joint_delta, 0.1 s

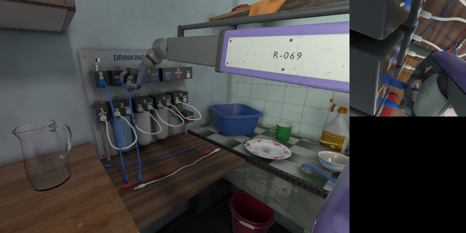R joints 2 96 224 45 -79 109, 835 142 395, 39 92 -10, -4 -9 -100, 0, tips 17 40 103, 19 55 103, 7 33 70, -8 29 64, -17 31 56. Torso joints 708. Base. Camera 128 370 462, 77 -56 -31, -60 -80 -3

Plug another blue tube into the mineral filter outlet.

R500501498501499499500t504522483i505479480m500500500r500500499l501500501 B500500500
